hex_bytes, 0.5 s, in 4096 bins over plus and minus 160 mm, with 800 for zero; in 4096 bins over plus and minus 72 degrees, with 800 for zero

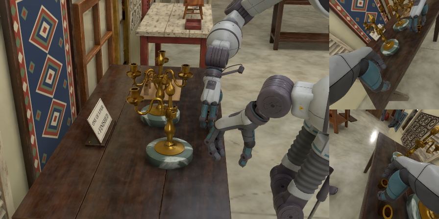R 185 701 1382, 0 100 0, -36 0 -93, 50, tips 22 22 153, 30 93 155, 5 91 154. L 194 605 975, 1 100 0, 81 -1 -59, 50, tips 21 -23 153, 30 -93 154, 6 -93 154. Camera 741, 0 43 90, 100 -1 0

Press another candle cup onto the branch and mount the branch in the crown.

803801807800800800B6D8028488017FF79C80080179C7FE800800800800800800946800800800800800800800800800
